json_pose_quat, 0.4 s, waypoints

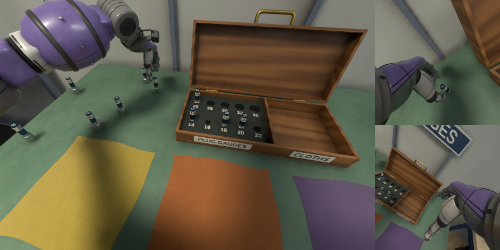R 390 -352 403, 0 0 -100, 100 0 0, 96, tips 15 -12 123, 21 106 124, 4 106 125, -13 107 122. L 675 215 92, 0 0 -100, -100 0 0, 43, tips 15 -18 124, 21 -76 126, 4 -75 126, -13 -76 122. Base. Head 9 49. Camera 184 12 386, 65 10 -75, 15 -99 0
{"right": {"position": [0.390, -0.352, 0.403], "rotation": [0.000, -0.707, -0.707, 0.000], "gripper": 0.096, "thumb": [0.015, -0.012, 0.123], "index": [0.021, 0.106, 0.124], "middle": [0.004, 0.106, 0.125], "ring": [-0.013, 0.107, 0.122]}, "left": {"position": [0.675, 0.215, 0.092], "rotation": [0.002, -0.706, 0.708, -0.001], "gripper": 0.043, "thumb": [0.015, -0.018, 0.124], "index": [0.021, -0.076, 0.126], "middle": [0.004, -0.075, 0.126], "ring": [-0.013, -0.076, 0.122]}, "base": [0.000, 0.000, 0.000], "head": [0.151, 0.850]}

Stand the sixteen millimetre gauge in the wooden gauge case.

{"left": {"position": [0.674, 0.212, 0.053], "gripper": 0.042, "ring": [-0.013, -0.075, 0.122]}}
